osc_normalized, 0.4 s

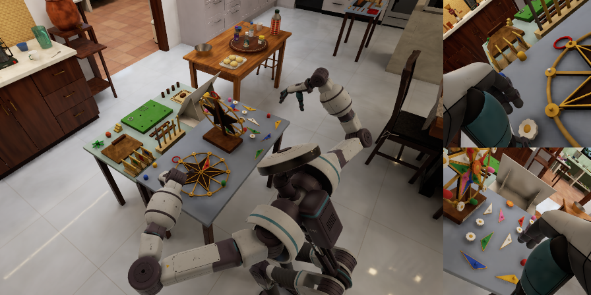R 442 -626 1090, 0 0 -100, 100 0 0, 119, tips 21 -14 152, 30 130 154, 6 130 155. L 729 191 865, 4 1 -100, -99 9 -4, 52, tips 21 -22 153, 34 -94 155, 9 -94 154. Base. Camera -61 690 2085, 44 -54 -71, -79 -62 -2

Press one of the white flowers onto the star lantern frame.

[0.000, 0.000, 0.000, 0.000, 0.000, 0.000, -1.00, 0.000, 0.000, 0.000, 0.000, 0.000, 0.000, 0.000, 0.000, 0.000, 0.001, -0.003, -0.105, 0.000, 0.000, 0.000, 0.12, 0.000, 0.000, 0.000, 0.000, 0.000, 0.000, 0.000, 0.000, 0.000, 0.000, 0.000, 0.000]
